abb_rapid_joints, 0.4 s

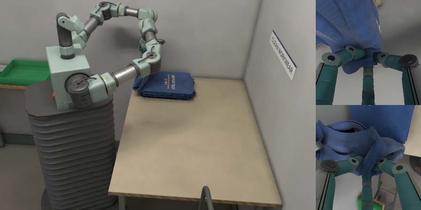R joints 99 -8 -76 72 -122 95 18, 511 222 1100, 19 41 -89, -78 -49 -39, 9, tips 0 -16 144, 5 6 142, -13 4 143. L joints 120 41 -114 86 125 -117 53, 584 378 1100, 19 41 -89, -91 42 1, 7, tips 0 16 144, 18 -3 143, 0 0 144. Torso joints 353. Base. Camera -79 -1374 1936, 32 75 -58, 93 -36 4
T_ROB_R: MoveAbsJ [98.7,-7.8,-75.7,72.3,-121.6,94.6,18.1], vmax, fine, tool0;
T_ROB_R: g_MoveTo 8.9;
T_ROB_R: Set_thumb [0.0,-16.1,144.3];
T_ROB_R: Set_index [4.5,6.3,142.5];
T_ROB_R: Set_middle [-13.0,3.9,143.1];
T_ROB_L: MoveAbsJ [119.8,40.7,-114.4,85.6,125.2,-116.9,53.3], vmax, fine, tool0;
T_ROB_L: g_MoveTo 7.3;
T_ROB_L: Set_thumb [0.0,16.5,143.8];
T_ROB_L: Set_index [18.0,-3.1,143.2];
T_ROB_L: Set_middle [0.1,-0.3,143.8];
Set_torso [352.9];
Set_base [0.0,0.0,0.0];

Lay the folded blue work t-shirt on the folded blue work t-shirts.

T_ROB_R: MoveAbsJ [96.3,-6.6,-76.7,70.2,-121.6,92.4,15.2], vmax, fine, tool0;
T_ROB_R: g_MoveTo 9.4;
T_ROB_R: Set_thumb [0.0,5.4,131.6];
T_ROB_R: Set_index [-17.0,-9.7,123.6];
T_ROB_R: Set_middle [12.0,-6.4,125.8];
T_ROB_L: MoveAbsJ [115.5,37.7,-113.2,81.0,121.9,-114.1,51.4], vmax, fine, tool0;
T_ROB_L: g_MoveTo 14.0;
T_ROB_L: Set_thumb [0.0,-2.5,132.9];
T_ROB_L: Set_index [-11.4,6.6,125.2];
T_ROB_L: Set_middle [26.3,15.0,118.5];
Set_base [-0.1,0.1,0.0];
